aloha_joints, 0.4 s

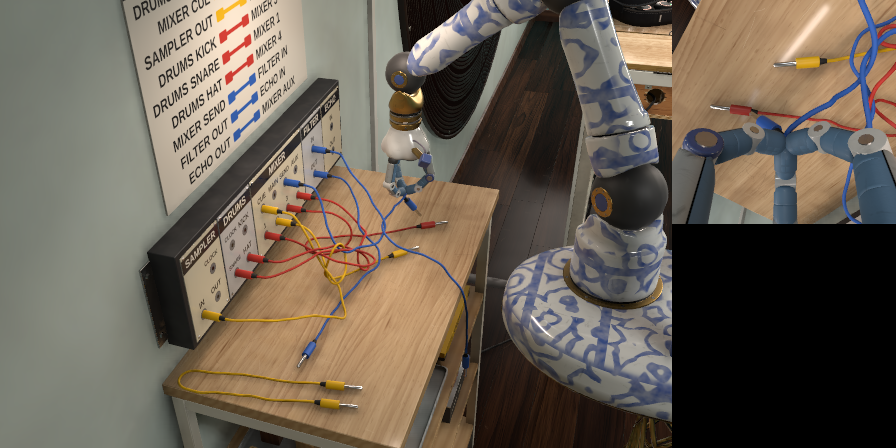R joints 46 26 34 110 -18 50 -14, 467 -128 117, 0 2 -100, 98 19 1, 0, tips 0 -7 134, 8 6 134, -4 4 133. Torso joints 582. Base. Camera 90 1079 896, 33 -76 -56, -93 -37 -5
[0.801, 0.459, 0.599, 1.914, -0.311, 0.867, -0.239, 0.00, 0.000, -0.007, 0.134, 0.008, 0.006, 0.134, -0.004, 0.004, 0.133, 0.582, 0.000, 0.000, 0.000]

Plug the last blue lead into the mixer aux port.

[0.762, 0.473, 0.528, 1.955, -0.320, 0.794, -0.072, 0.00, 0.000, 0.003, 0.127, -0.003, -0.002, 0.125, 0.004, -0.002, 0.125, 0.582, 0.000, 0.000, 0.000]
